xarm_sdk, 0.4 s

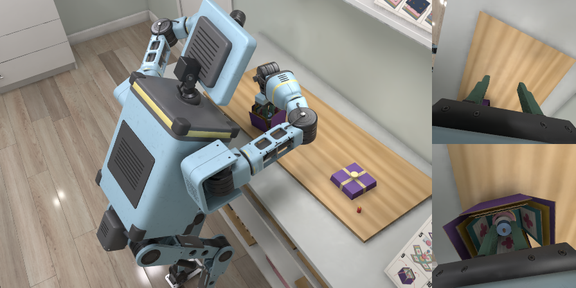R 502 49 73, 1 1 -100, 98 19 1, 27. L 532 292 173, 2 0 -100, 98 18 2, 57. Base. Camera -345 -1046 1267, 34 63 -70, 84 -54 -8
right.set_servo_cartesian([501.7, 48.8, 72.6, 179.4, -0.2, 100.8])
right.set_gripper_position(211)
left.set_servo_cartesian([531.9, 292.2, 173.1, 179.1, 0.4, 100.4])
left.set_gripper_position(443)
base.move(0.0, 0.0, 0.0)

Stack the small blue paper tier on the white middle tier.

right.set_servo_cartesian([501.7, 48.7, 71.9, 179.8, -0.3, 100.8])
right.set_gripper_position(327)
left.set_servo_cartesian([532.2, 292.3, 172.9, 179.1, 0.4, 100.4])
base.move(0.1, -0.1, 0.0)
